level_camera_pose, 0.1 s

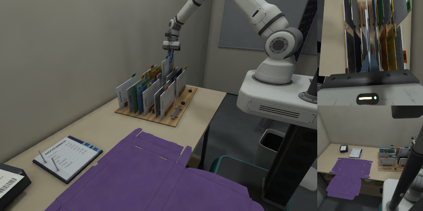R 63 314 1114, -17 91 -38, -91 -1 41, 3. Base. Camera 535, -1 51 86, 100 3 0
R516579529483591462409499541003 B500500500

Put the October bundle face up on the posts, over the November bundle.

R515565528483591462409500541000
